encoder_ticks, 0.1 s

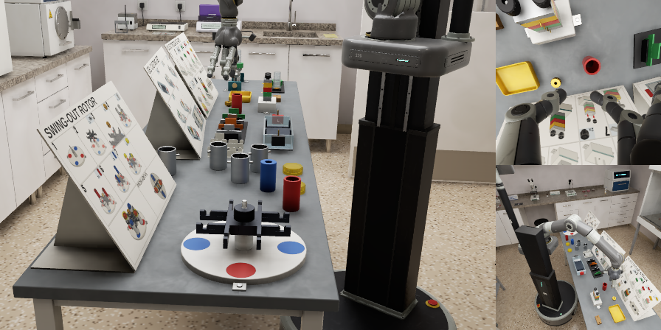R joints 103 58 3 67 -21 65 -136, -70 -677 147, 0 1 -100, 94 33 1, 42, tips 0 -33 176, 30 125 156, 0 31 178, -30 124 157. Torso joints 915. Base. Camera 1546 628 519, -75 -56 -34, -60 80 2
3216,2712,2084,2814,1811,2784,500,42,0,-33,176,30,125,156,0,31,178,-30,124,157,915,0,0,2048

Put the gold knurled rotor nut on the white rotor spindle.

3239,2806,2081,2669,1796,2837,447,42,0,-33,176,30,126,156,0,31,178,-30,124,157,915,0,0,2048
